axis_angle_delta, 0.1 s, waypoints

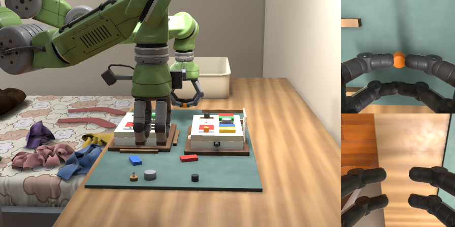R 472 -376 149, 0 0 -100, 4 100 0, 24, tips 18 -20 130, 18 20 130, -18 20 131, -18 -20 131. L 519 271 48, 1 0 -100, -100 4 -1, 9, tips 18 13 130, 18 -12 130, -18 -5 129, -18 6 129. Base. Camera 544 -1186 430, -5 96 -27, 100 5 -2

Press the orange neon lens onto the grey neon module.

right position: -0.1 0.0 0.0; rotation: -0.70 0.01 -0.71 0.5; gripper: 2.4; thumb: 0.0 0.0 0.0; index: 0.0 0.0 0.0; middle: 0.0 0.0 0.0; ring: 0.0 0.0 0.0
left position: -0.9 -0.8 2.1; rotation: -0.22 0.92 0.33 0.3; gripper: 0.0; thumb: 0.0 -0.8 -0.5; index: 0.0 1.2 -0.7; middle: 0.0 1.0 -0.7; ring: 0.0 -1.0 -0.6
base: 0.0 0.0 0.0
